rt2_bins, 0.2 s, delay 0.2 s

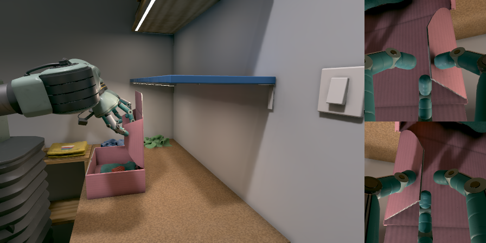R 502 46 217, 57 14 -81, 11 96 24, 27, tips 0 -22 146, 18 11 147, -18 11 147. L 494 256 217, 58 -9 -81, -18 95 -24, 26, tips 0 22 133, 18 -11 132, -18 -11 132. Base. Camera 513 -765 385, 23 96 -17, 97 -23 1

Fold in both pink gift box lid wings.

0 130 132 128 130 124 125 208 128 128 128 128 128 128 128 128 128 130 125 128 127 123 131 206 128 128 128 128 128 128 128 128 128 128 128 128
